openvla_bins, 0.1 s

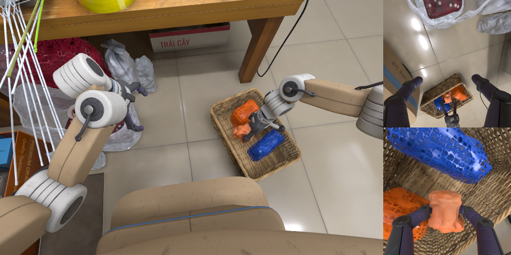R 229 24 775, -14 41 90, -45 78 -43, 32, tips 0 -29 146, 0 20 147. L -153 -54 580, 24 18 96, 8 -98 16, 94, tips 0 55 146, 0 -55 147. Camera 845, 0 -36 -93

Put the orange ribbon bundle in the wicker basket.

129 133 137 129 131 128 58 128 128 128 128 128 128 128 128 128 128 128 128 190 128 128 128 128 128 128
